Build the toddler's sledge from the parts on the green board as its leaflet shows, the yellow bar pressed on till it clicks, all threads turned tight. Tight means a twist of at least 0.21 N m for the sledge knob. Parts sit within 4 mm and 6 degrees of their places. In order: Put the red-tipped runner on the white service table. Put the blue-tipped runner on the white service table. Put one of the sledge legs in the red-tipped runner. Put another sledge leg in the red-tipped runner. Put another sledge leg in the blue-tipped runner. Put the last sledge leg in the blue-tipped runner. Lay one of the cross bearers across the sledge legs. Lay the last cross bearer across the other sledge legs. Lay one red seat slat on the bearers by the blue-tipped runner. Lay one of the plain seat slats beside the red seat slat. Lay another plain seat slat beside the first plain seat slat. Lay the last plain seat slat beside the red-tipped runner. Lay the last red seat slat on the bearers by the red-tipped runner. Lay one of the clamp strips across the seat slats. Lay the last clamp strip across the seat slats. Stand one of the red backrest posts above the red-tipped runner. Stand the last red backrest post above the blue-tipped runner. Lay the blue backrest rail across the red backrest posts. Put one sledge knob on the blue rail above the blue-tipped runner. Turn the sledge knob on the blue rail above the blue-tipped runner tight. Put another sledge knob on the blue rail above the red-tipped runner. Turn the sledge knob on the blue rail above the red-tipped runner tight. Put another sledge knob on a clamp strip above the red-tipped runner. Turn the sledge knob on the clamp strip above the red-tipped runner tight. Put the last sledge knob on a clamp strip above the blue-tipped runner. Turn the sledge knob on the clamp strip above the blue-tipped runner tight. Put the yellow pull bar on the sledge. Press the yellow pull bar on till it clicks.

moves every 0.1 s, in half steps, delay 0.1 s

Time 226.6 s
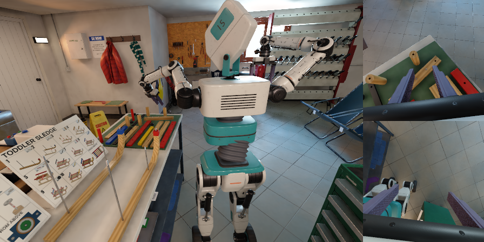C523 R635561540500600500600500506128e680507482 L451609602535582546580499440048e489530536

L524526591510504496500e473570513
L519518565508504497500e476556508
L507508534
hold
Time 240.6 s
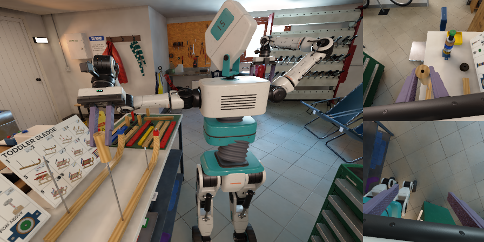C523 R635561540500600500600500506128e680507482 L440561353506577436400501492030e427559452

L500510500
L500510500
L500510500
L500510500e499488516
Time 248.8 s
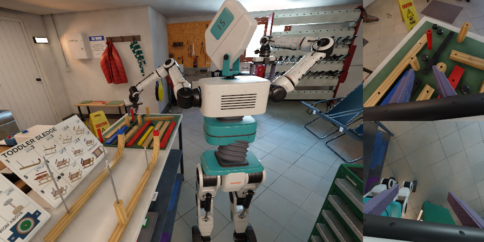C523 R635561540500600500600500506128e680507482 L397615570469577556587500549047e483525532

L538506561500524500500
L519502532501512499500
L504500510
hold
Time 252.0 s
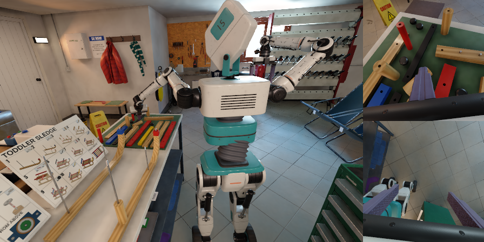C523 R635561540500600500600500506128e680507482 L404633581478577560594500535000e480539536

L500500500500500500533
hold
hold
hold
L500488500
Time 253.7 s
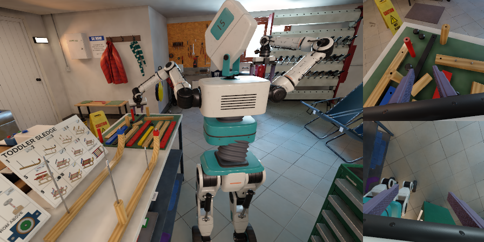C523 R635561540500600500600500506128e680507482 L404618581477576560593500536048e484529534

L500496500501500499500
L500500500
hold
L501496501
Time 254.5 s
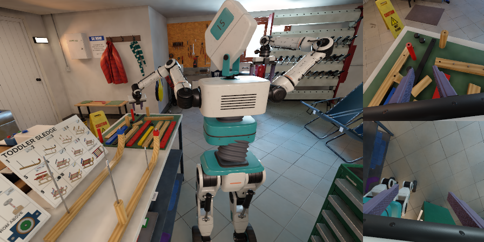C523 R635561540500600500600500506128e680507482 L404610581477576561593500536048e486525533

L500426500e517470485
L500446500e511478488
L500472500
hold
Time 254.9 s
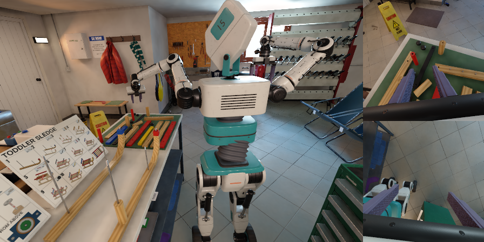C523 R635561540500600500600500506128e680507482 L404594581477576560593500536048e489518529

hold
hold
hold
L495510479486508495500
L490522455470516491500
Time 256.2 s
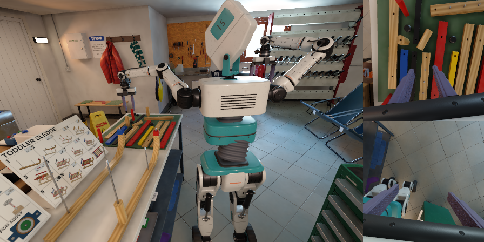C523 R635561540500600500600500506128e680507482 L397605550500600503600500504048e469533530

L475522421451524503500
L474520423452522504500
L474520423452522507500e502550513
L473520421452524510500e513550518
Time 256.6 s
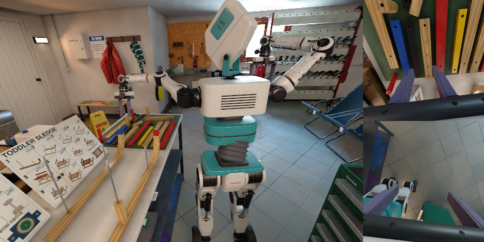C523 R635561540500600500600500506128e680507482 L391610533495594466599500486048e465545531

L473518424452524513500
L471514429454522514500
L476512441461520512500
L482508455472514509500
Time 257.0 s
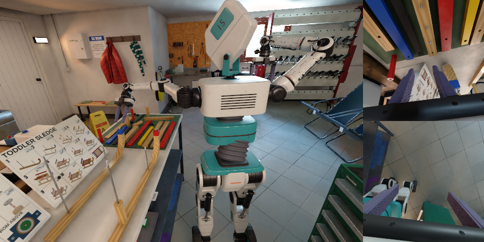C523 R635561540500600500600500506128e680507482 L385613516479575437595500469048e470558535

L491504475485508505500
hold
hold
hold
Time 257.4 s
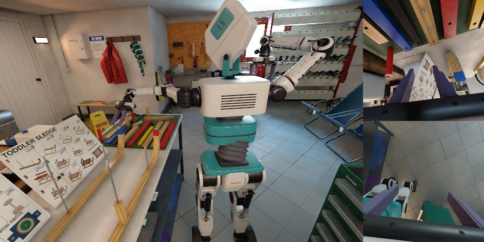C523 R635561540500600500600500506128e680507482 L382615510471564429592499462048e474564537

B500500495
B500500481
L500498503 B500500463
R503500500 L502498504 B500500450
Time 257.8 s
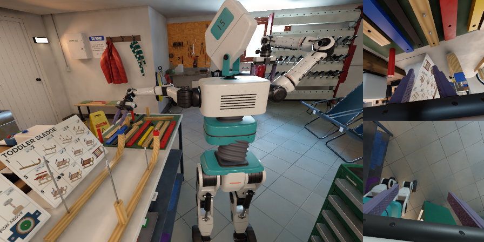C523 R637561539500600500600500503128e681507479 L383615514470565430592499460048e476564539

L503498503 B500500446
R501500498 B500500450
B500500463
B500500481
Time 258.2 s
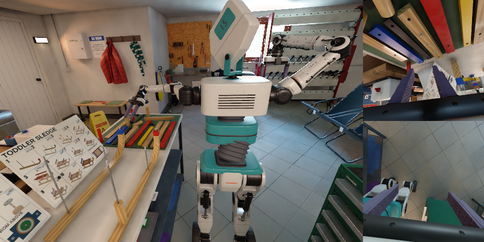C523 R649561526500600500599500488128e683507460 L395614542459564436584499446048e490564552

R497500501 L497502498 B506500496
R496500502 L497502498 B519500501
L499502502 B535500501
B546500499
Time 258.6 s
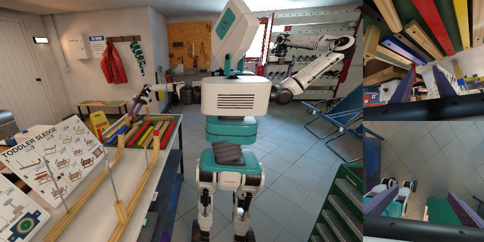C523 R651561526500600501599500484128e683507460 L398614550457565437582500443048e493564558

L501502505499500502500 B551500499
L500500500 B549500499
B541500499
B527500499
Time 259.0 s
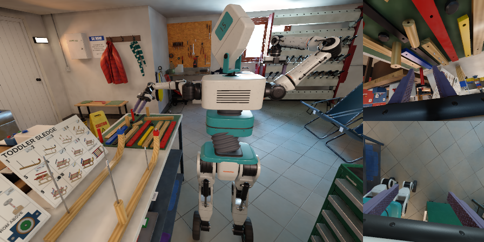C523 R655561548500600500599500484128e687506481 L402615573456564437582500443048e497565579

B510500500
hold
hold
hold
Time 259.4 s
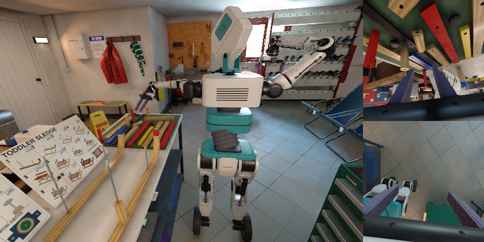C523 R656561555500600500599500484128e688506488 L403614580456564437582500443048e498565586

hold
hold
hold
L498534499
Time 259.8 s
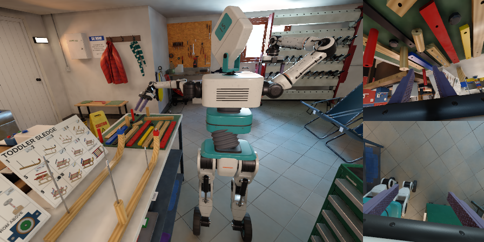C523 R656561554500600500599500484128e688506487 L403615579456564437582500443048e498565586

L498566499
L498574499
L498566499
L498538499
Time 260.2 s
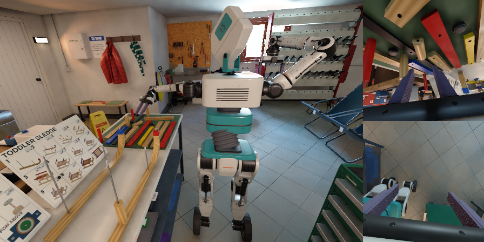C523 R656561555500600500599500484128e688507487 L403626579456564437582500443048e497571585

L500512500
hold
hold
L499526502500498500500
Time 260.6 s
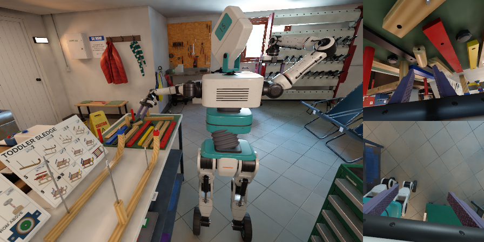C523 R656561554500600500599500484128e688507487 L403631579456564437582500443048e496574584

L496550502e476520490
L496548502500498500500
L499536502
L500532500
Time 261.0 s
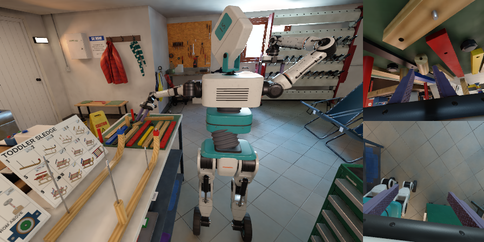C523 R656561555500600500599500484128e688506487 L402639580457564436583500444048e492578582

L500528500
L500518500
hold
hold
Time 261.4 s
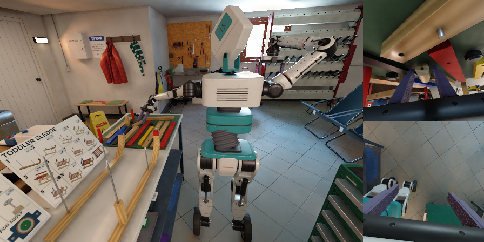C523 R656561555500600500599500484128e688506487 L402644579457564436583500444048e490581581

L500498500500500500460
L500500500500500500460
L500500500500500500460
hold
hold
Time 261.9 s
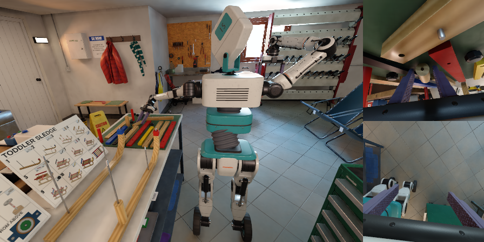C523 R656561555500600500599500484128e688506487 L402644579457564436583500444039e490581581

L500500500500500500471
hold
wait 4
L500472500
L500444500
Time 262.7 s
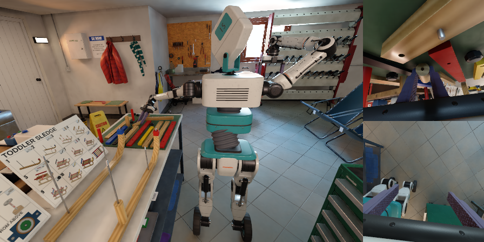C523 R656561555500600500599500484128e688506487 L402644579457564436583500444029e490581581

L502426501
L502422501e515458514
L500430500e510460511
L500444500e508468507
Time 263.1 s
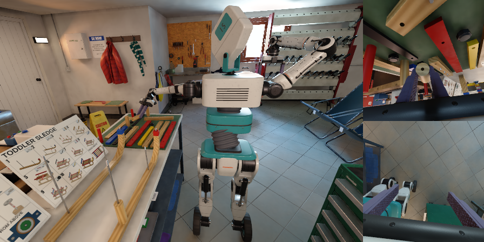C523 R656561554500600500599500484128e688506487 L402628580457565437583500444029e495573584

L500468500
hold
L498498499
hold
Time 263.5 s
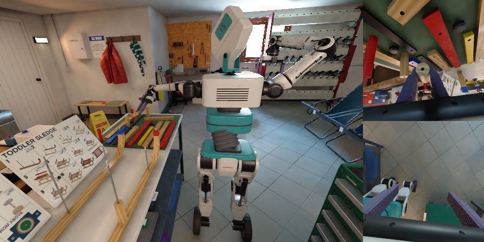C523 R656561555500600500599500484128e688506487 L402622580457564436583500444029e496569585

L500500500
hold
L507492488504490498500
L521478466508476495500
L531464444513460494500
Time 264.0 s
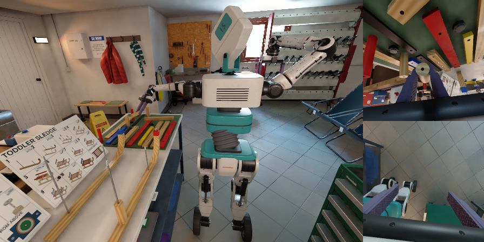C523 R656561555500600500599500484128e688506487 L403621579460565436585500447029e495568585

L540456433519450492500
L543452428520446494500e480438495
L543450428519446495500e479436492
L545450429518446497500
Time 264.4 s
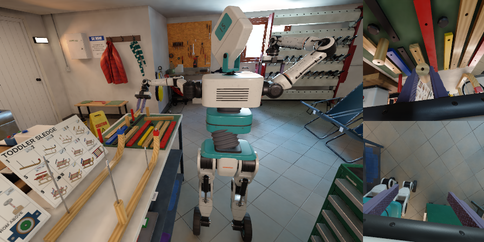C523 R656561555500600500599500484128e688507487 L411612565486575436598501479029e492557585

L542450430519446500500
L540450433520446502500
L538450434519446504500
L538452434517446506500
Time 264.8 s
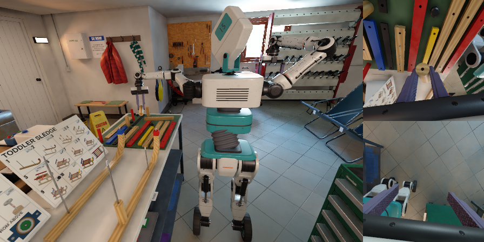C523 R656561555500600500599500484128e688506487 L420601549511585448598500521029e488544582

L538452434516446508500e485450479
L535454435515446509500
L533460434514446511500
L532470435512446514500
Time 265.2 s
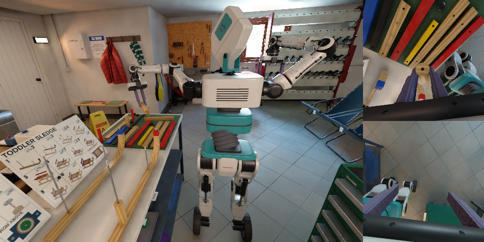C523 R656561554500600500599500484128e688507487 L429590534523592469580500560029e485533577

L530478434511446516500
L530484431510446515500
L527492432509446517500
L525498431506446518500
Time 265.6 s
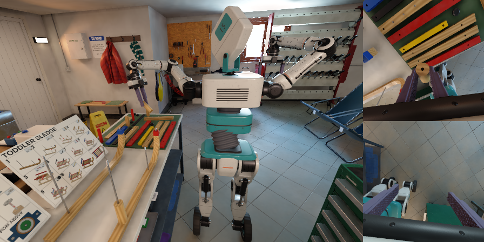C523 R656561555500600500599500484128e688507488 L435585519520597489548500588029e480528573

L526500429505448519500
L527500428502448520500
L527500428499446521500
L527500428498446520500
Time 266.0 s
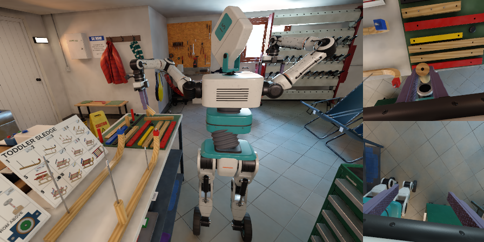C523 R656561554500600500599500484128e688507487 L441585503507600500509500600029e474526568

L526500427496446519500
L525498424493446519500
L526498422491446518500
L529500422490446517500
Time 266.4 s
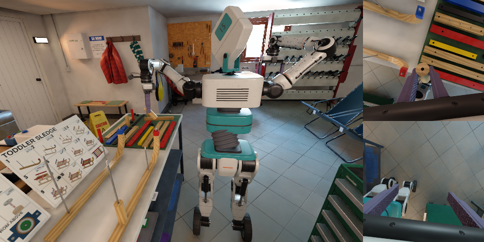C523 R656561554500600500599500484128e688507487 L447585487491600497466500594029e465527562

L530500420488446516500
L530498420486446515500
L530498420483446513500
L531498418481446512500
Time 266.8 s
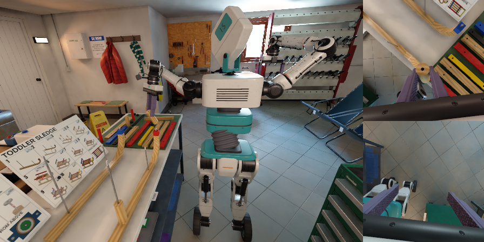C523 R656561554500600500599500484128e688507487 L453585469482597484431499572029e456529554

L533496417482446510500
L535496418480448509500
L535498418480448506500
L537498419478446505500
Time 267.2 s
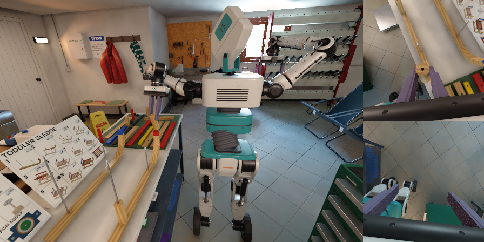C523 R656561554500600500599500484128e688507487 L461584450485592463407500538029e447536545

L539496420477446503500
L539494420478446501500
L540496422479446499500
L538498429480452498500
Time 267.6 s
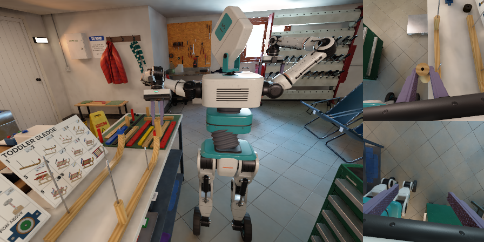C523 R656561555500600500599500484128e688507487 L469584433502584446400500496029e441544537

L531496444483460497500
L520496463488474497500
L509498485494490499500
hold
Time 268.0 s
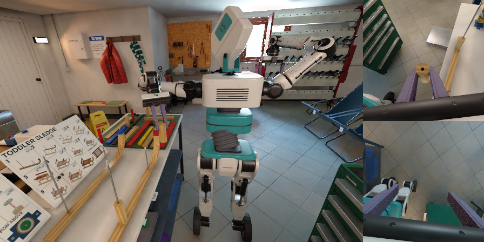C523 R656561554500600500599500484128e688507487 L476583420522577440406500466029e437550529

L500500500500500500500
hold
hold
hold
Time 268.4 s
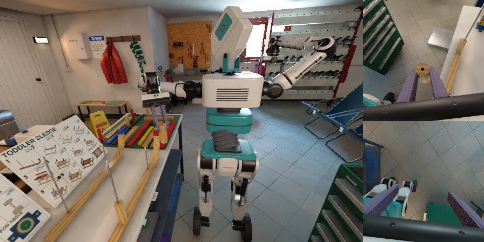C523 R656561555500600500599500484128e688507487 L476583419522577440406500465029e437550529

L470504507
L438508514
L422512516
L418516516502500501500
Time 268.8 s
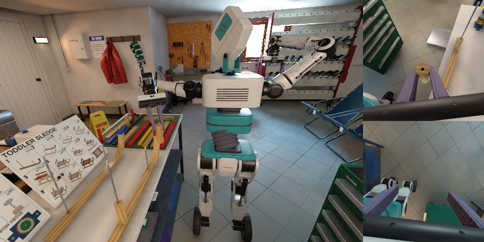C523 R656561554500600500599500484128e688507487 L470584421523577440406500465029e439547534

L437514511
L460510509
L474510505
L479510504
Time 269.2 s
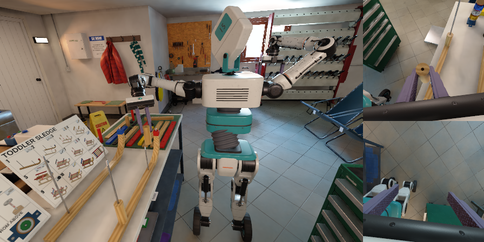C523 R656561554500600500599500484128e688507487 L456587423523577440406500465029e441545538

L482514503
L486516503
L493510503
hold
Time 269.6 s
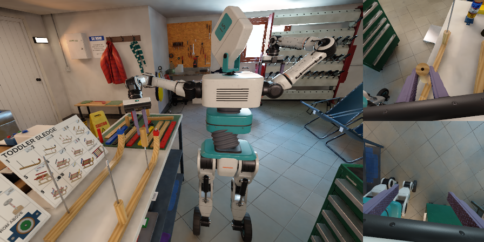C523 R656561554500600500599500484128e688507487 L452590424522577440406500465029e442545539

hold
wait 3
L501502498
L499504497
L498508499
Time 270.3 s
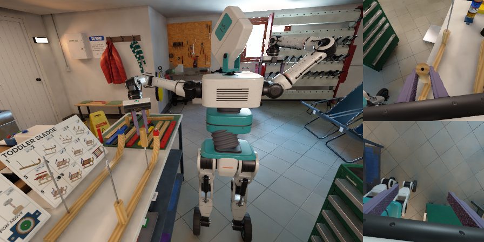C523 R656561555500600500599500484128e688507487 L452590424522577440406500465029e442545539

L500508500
L500508500
L500510500
L500512500
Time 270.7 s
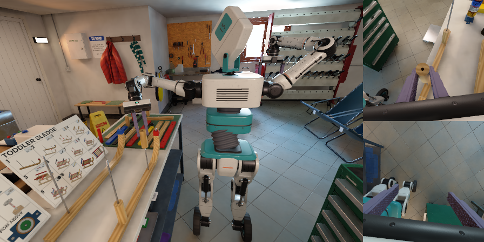C523 R656561555500600500599500484128e688507487 L452592424522577440406500465029e442545539

L500510500
L500510500
L502510501
L502510501
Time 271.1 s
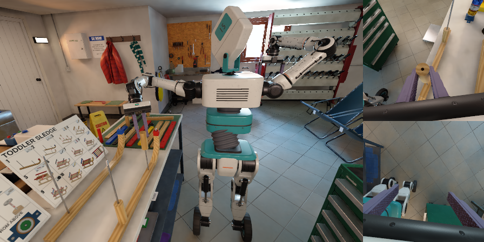C523 R656561555500600500599500484128e688507487 L451595424522577440406500465029e442545539

L500510500
L498510499
L500510500
hold
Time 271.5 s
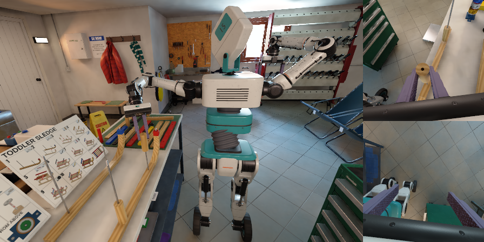C523 R656561555500600500599500484128e688507487 L452597424522577440406500465029e442545539

hold
hold
L500526500
L500554500
